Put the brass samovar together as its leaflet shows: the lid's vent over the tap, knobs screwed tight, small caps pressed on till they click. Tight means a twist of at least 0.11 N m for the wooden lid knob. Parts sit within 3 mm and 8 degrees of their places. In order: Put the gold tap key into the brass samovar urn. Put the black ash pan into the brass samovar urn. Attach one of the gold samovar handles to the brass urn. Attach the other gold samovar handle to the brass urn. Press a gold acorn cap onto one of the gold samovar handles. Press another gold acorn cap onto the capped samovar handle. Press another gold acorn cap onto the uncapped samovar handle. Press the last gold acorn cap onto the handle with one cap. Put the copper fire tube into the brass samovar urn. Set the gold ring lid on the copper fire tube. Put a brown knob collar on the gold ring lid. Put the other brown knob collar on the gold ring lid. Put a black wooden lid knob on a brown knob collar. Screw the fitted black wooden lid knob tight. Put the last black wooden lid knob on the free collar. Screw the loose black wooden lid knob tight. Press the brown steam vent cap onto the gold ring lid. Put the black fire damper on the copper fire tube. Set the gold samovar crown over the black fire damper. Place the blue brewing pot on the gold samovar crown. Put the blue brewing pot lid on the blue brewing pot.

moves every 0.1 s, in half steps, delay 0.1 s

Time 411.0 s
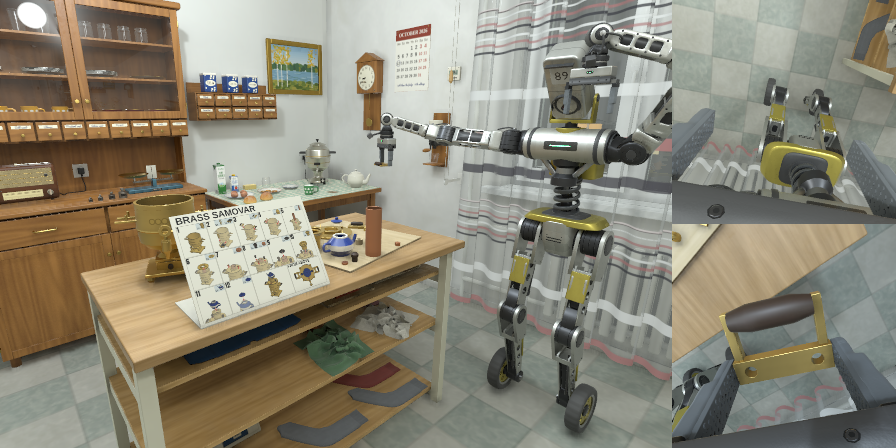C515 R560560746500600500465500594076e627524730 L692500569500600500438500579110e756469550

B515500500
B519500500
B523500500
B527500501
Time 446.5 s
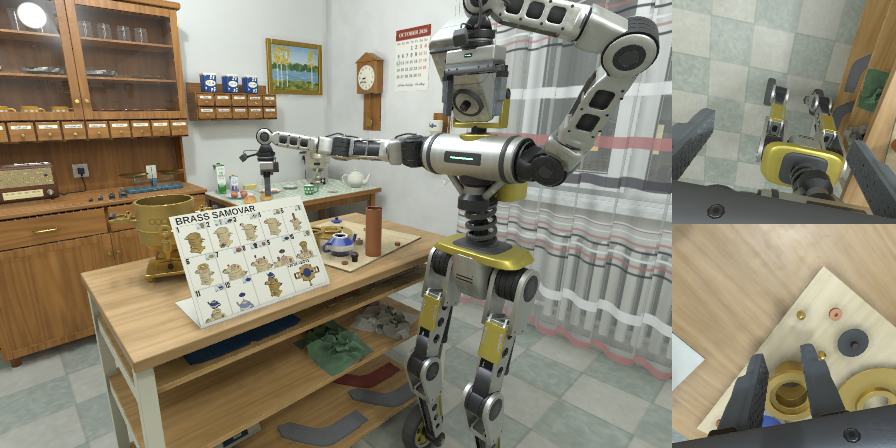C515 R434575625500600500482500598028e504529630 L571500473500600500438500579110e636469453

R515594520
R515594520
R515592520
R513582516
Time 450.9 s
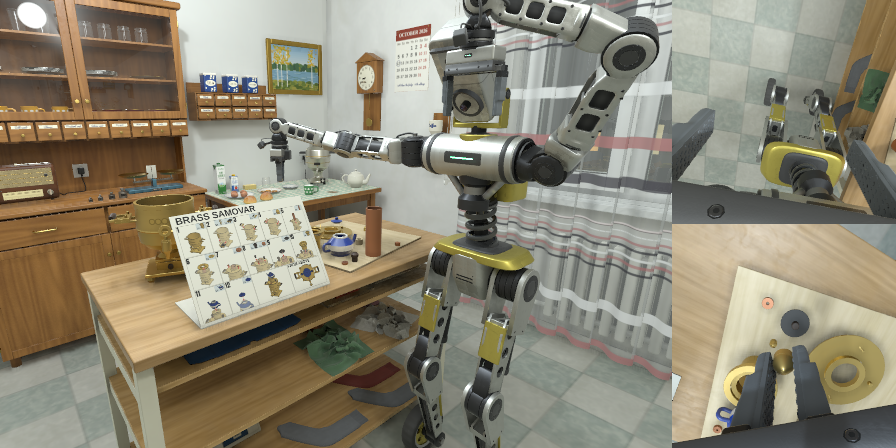C515 R442563658500600500516500599016e508527635 L571500473500600500438500579110e636469453

R502484510
hold
hold
R498500499
hold
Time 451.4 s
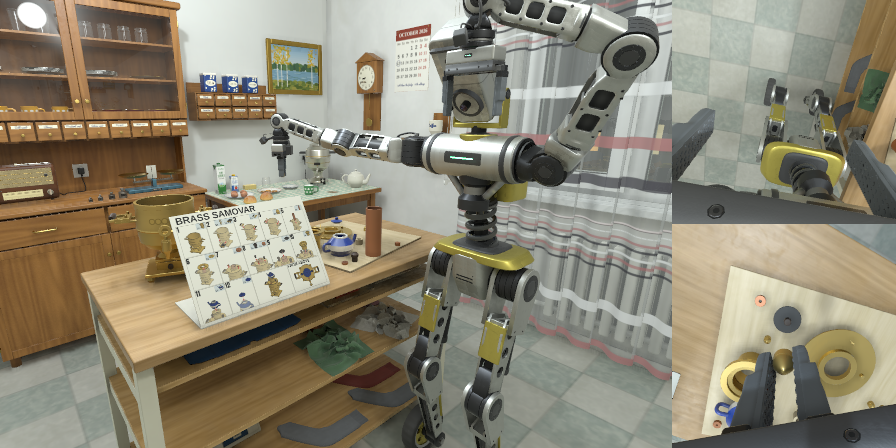C515 R443560660500600500518500598016e507524633 L571500473500600500438500579110e636469453

B502500500
B507500500
B515500500
R498500499500502500500 B523500500
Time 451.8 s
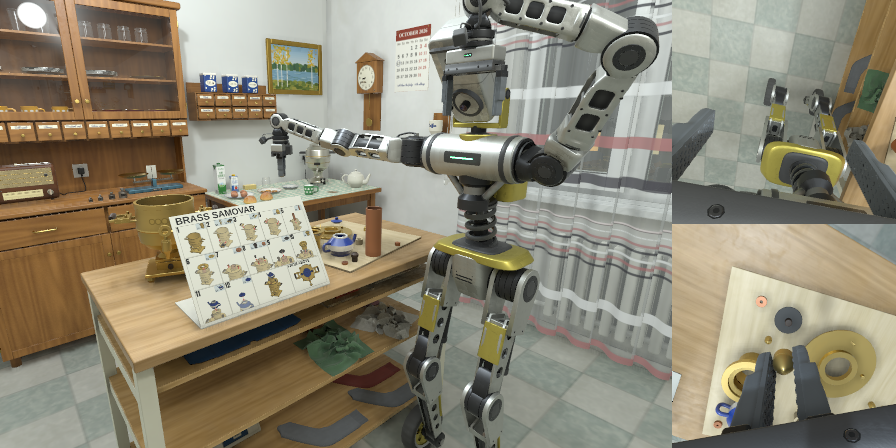C515 R442559659500600500518500598016e504524631 L570499472500600500438500579110e634469452

B531500500
B538500500
B544500501
B550500501
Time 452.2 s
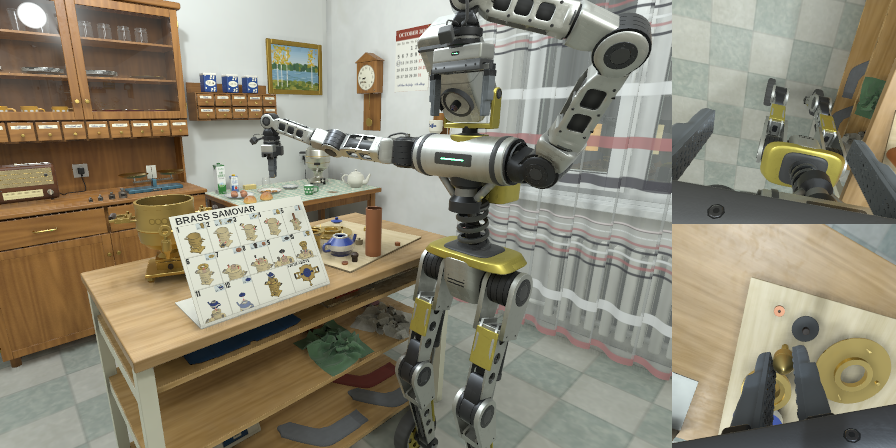C515 R433559652500600500519500598016e496524625 L561499465500600500438500579110e625469445

B556500500
B560500500
B564500500
B568500501
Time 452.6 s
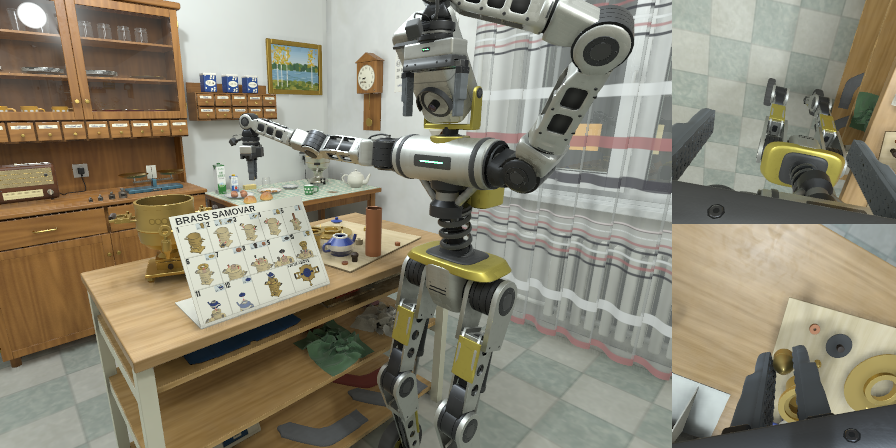C515 R414559638500600500518500598016e478524610 L543500450500600500438500579110e607469431

B571500501
B572500501
B573500500
R500500500 B573500500
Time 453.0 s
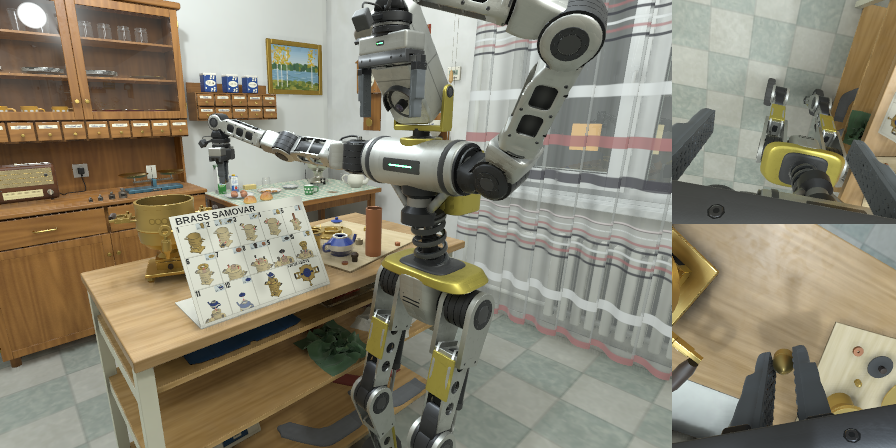C515 R391560619500600500518500598016e454524591 L519500432500600500438500578110e584469412

B573500500
B571500501
B568500501
B564500501
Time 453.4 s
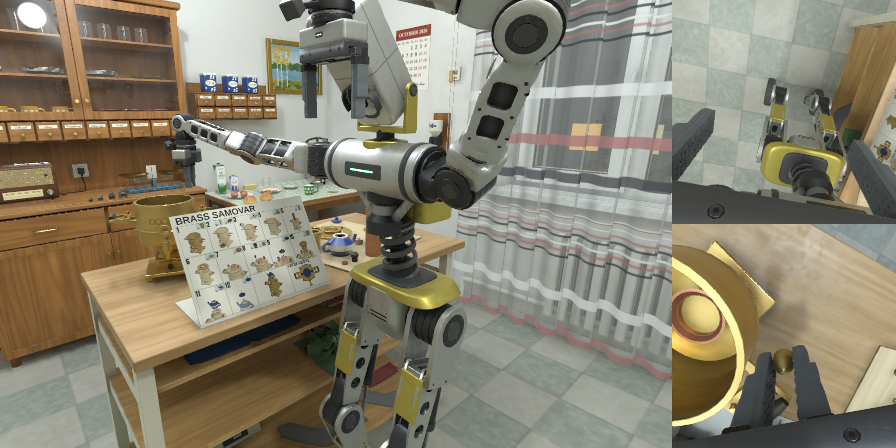C515 R366560599500600500518500598016e430524572 L495500412500600500438500578110e560469393

B560500500
B556500500
B550500500
B544500500
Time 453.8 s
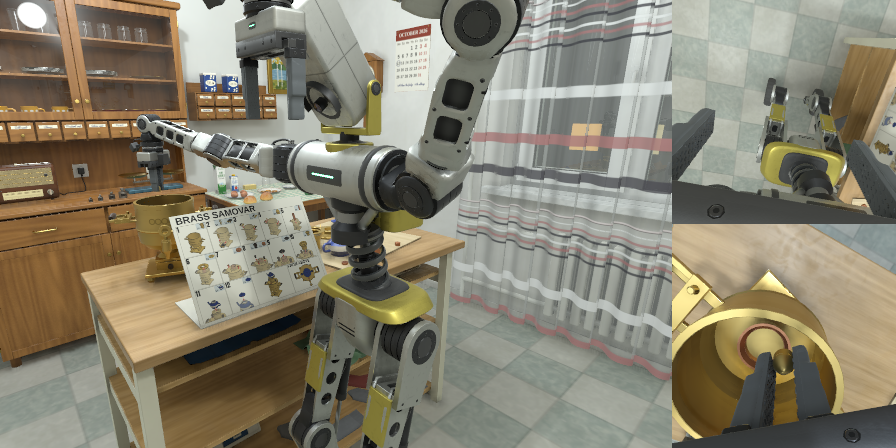C515 R346560583500600500518500598016e410524555 L475500396500600500438500578110e540469377

B537500500
B531500500
B523500501
B515500501
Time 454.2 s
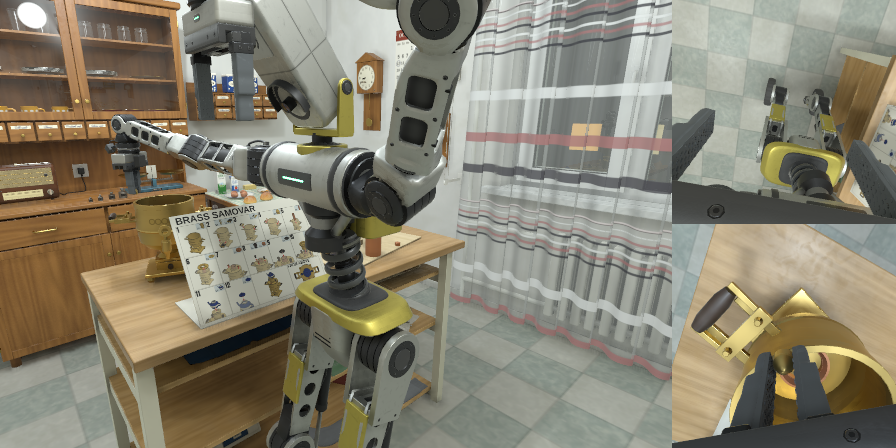C515 R333560572500600500518500598016e397524545 L462500386500600500438500578110e527469367

B507500500
hold
hold
hold
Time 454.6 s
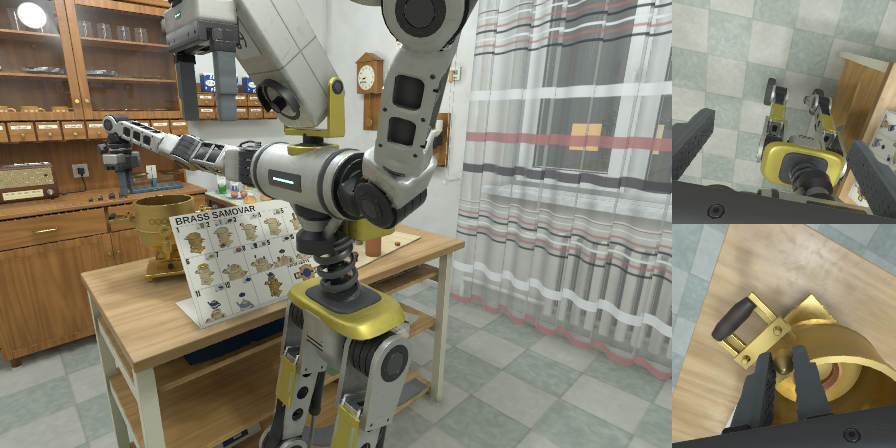C515 R329560570500600500518500598016e393524542 L459500383500600500438500578110e524469364

hold
R499512497
R496526494
R494540493500498500500
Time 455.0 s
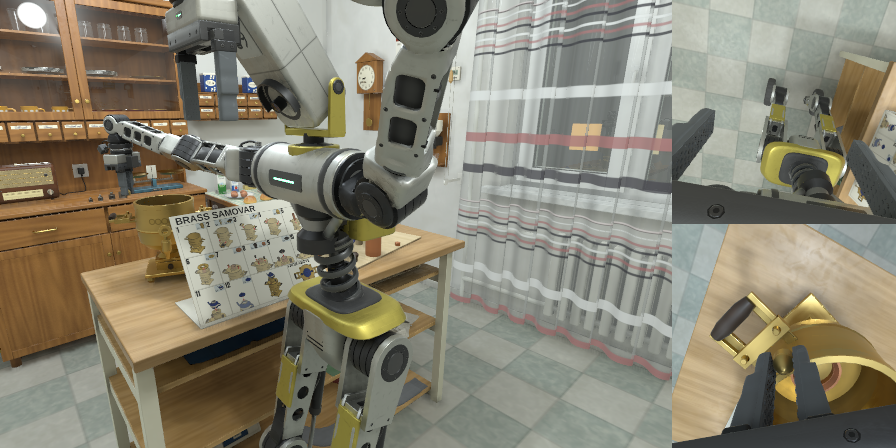C515 R330560569500600500518500598016e394525543 L459500383500600500438500578110e524469364

R495548491
R496542494
R497530497
R498516499
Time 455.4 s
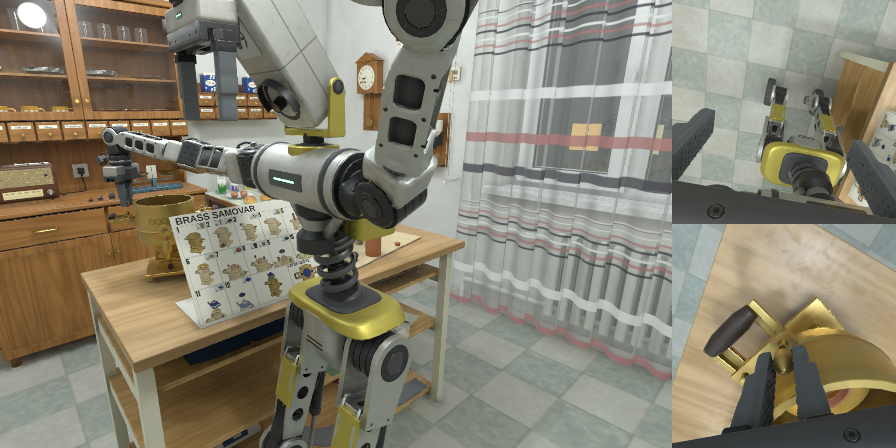C515 R328569568500600500517500599016e395528545 L459500383500600500438500578110e524469364

hold
hold
hold
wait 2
R502500501
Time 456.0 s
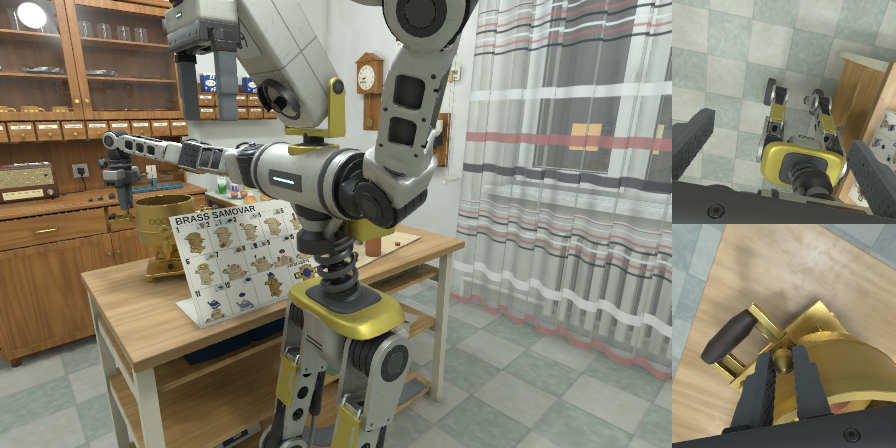C515 R328572568500600500517500599016e396528545 L459500383500600500438500578110e524469364

hold
hold
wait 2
R498502499
R498504499
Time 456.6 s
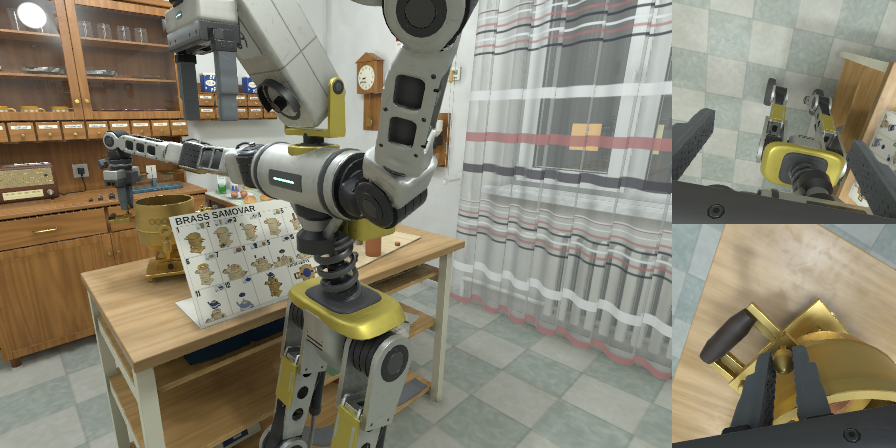C515 R328572568500600500517500599016e396528546 L459500383500600500438500578110e524469364

R500508500
R502508501
R502508501
hold
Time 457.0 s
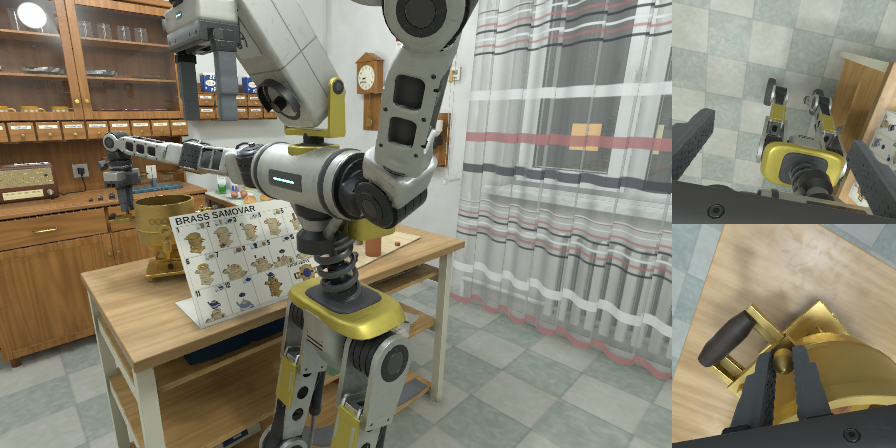C515 R328573568500600500517500599016e396528546 L459500383500600500438500578110e524469364

R500502500
hold
hold
R500504500
R500508500
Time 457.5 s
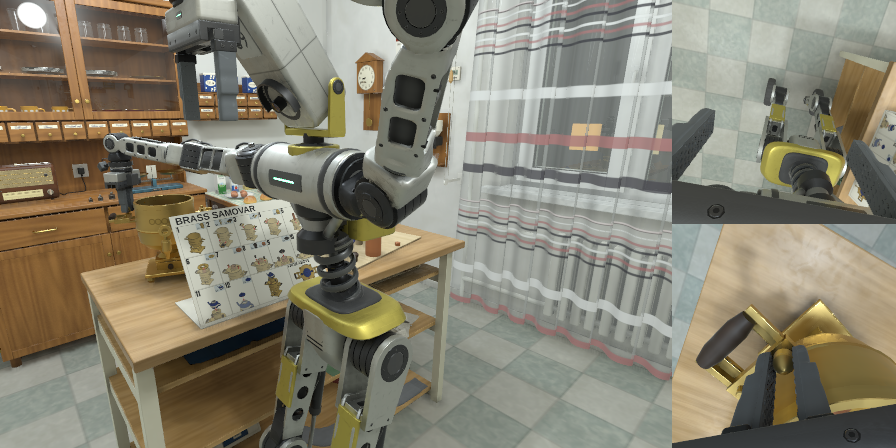C515 R328574568500600500517500599016e396529546 L459500383500600500438500578110e524469364

R500510500
R500512500
R500518500
R500522500
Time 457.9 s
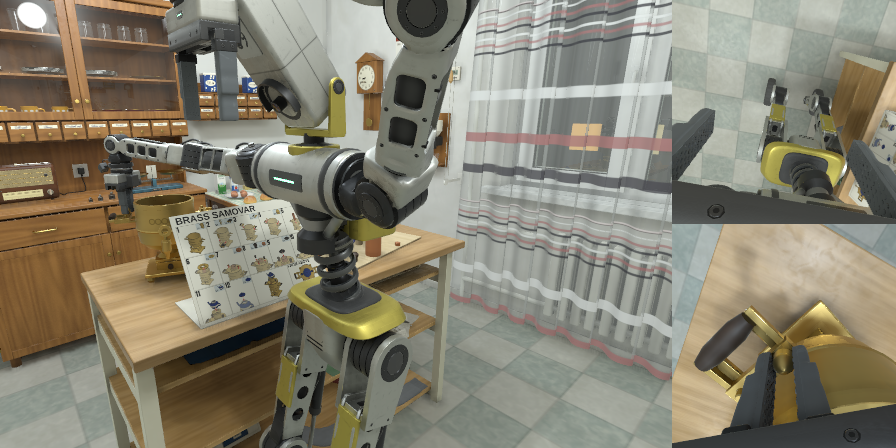C515 R328575568500600500517500599016e397529547 L459500383500600500438500578110e524469364

R500522500
R499522502
hold
hold
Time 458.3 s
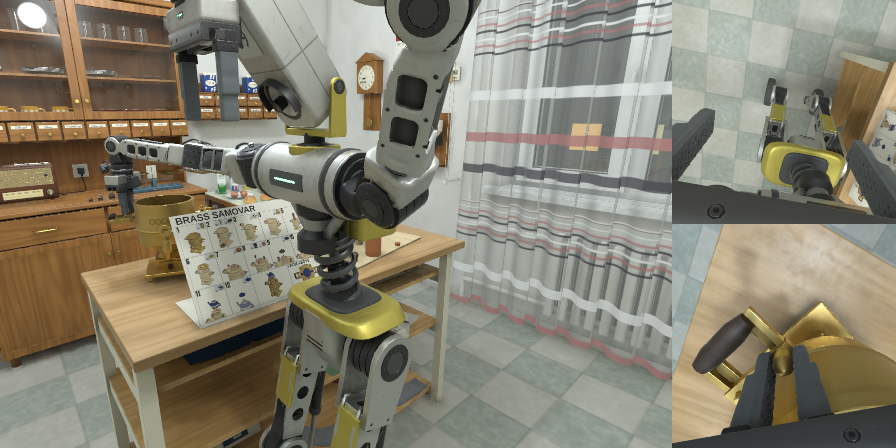C515 R328575568499600500517500598016e397529547 L460500383500600500438500578110e524469364

hold
R499514502
R499506502
R500502500
R500498500
R500496500
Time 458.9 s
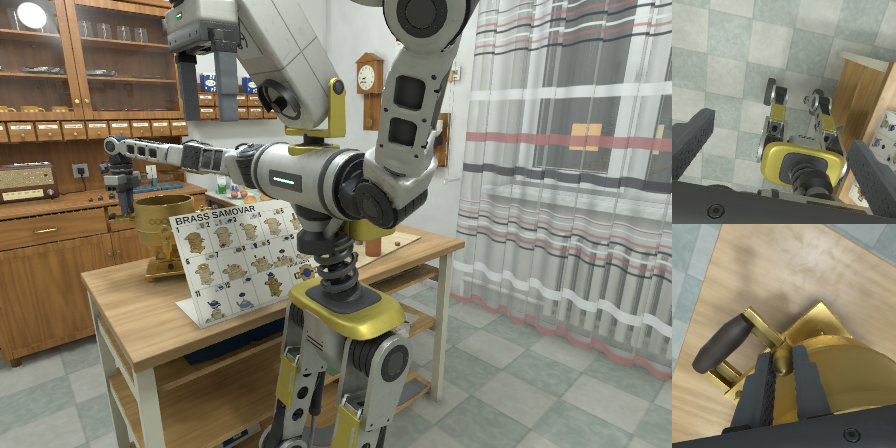C515 R328575568500600500517500599016e397529547 L459500383500600500438500578110e524469364

hold
R499494502
hold
hold
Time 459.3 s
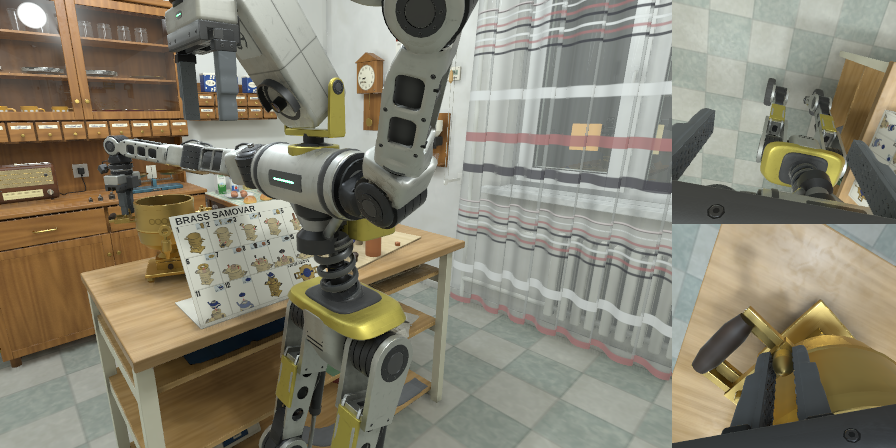C515 R328575568501600500517500599016e396529546 L459499383500600500438500578110e524469364

R500494500501500503512
hold
R500496500500500500500
hold
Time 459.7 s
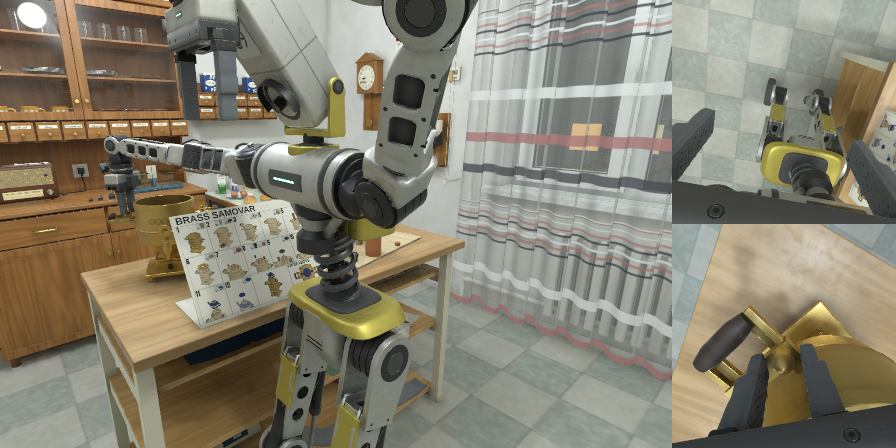C515 R328575568500600500517500599028e397529547 L459499383500600500438500578110e524469364

R498498499
R500484500
R500468496
R498452480500496500500
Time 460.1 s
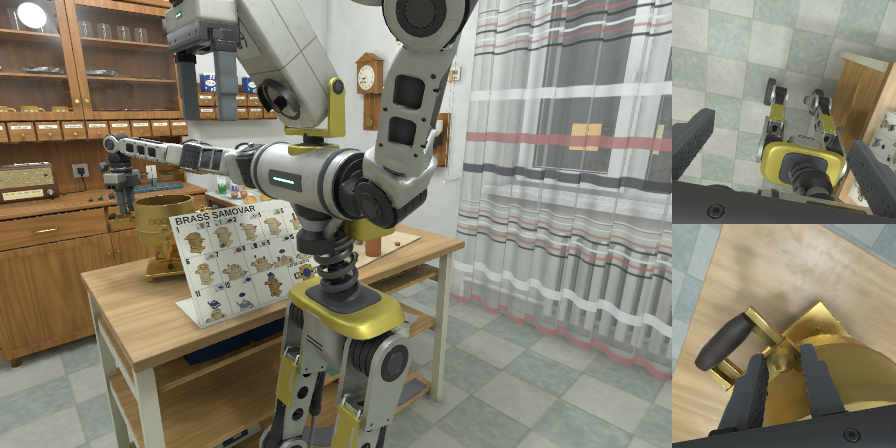C515 R328573568500600500517500599028e396529546 L459500383500600500438500578110e524469364

R496446459500492500500
R493458431500486500500
R490474406500480500500
R489482395500478500500
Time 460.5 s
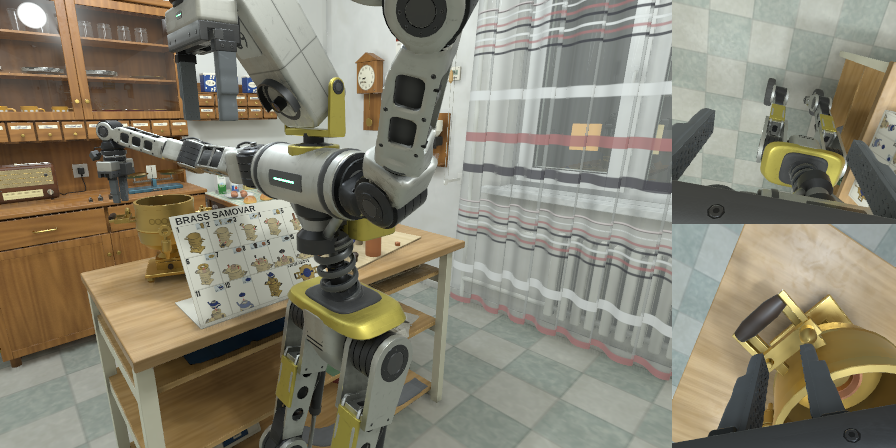C515 R327563557500600500509500600028e395528545 L459500383500600500438500578110e524469364

R488484392500480500500
R488484392500480500500
R489484395498478499500
R491486405498480499500
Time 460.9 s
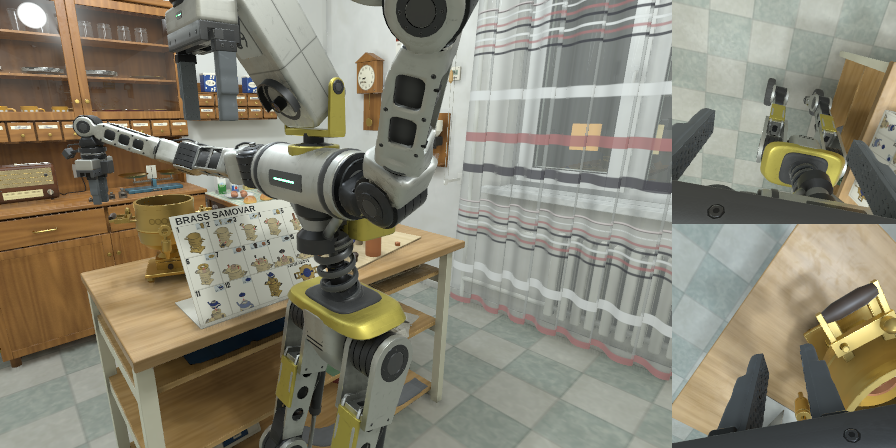C515 R325560537500600501496499600028e393529542 L459500383500600500438500578110e524469364

R492488418500484500500e477498468
R492490438500488500500e481496474
R494494458500492500500e485498478
R498498480e492502488
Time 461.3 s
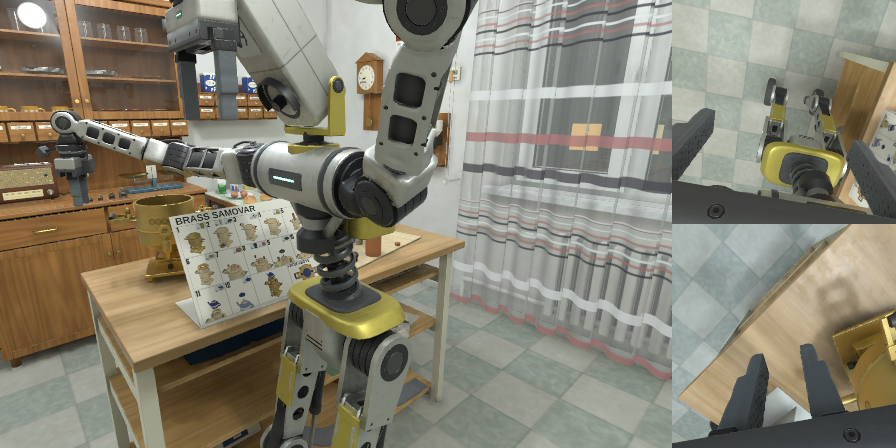C515 R323557519500600500484499599028e388529535 L459500383500600500438500578110e524468364

Re498500499
R500500500
hold
B499500500
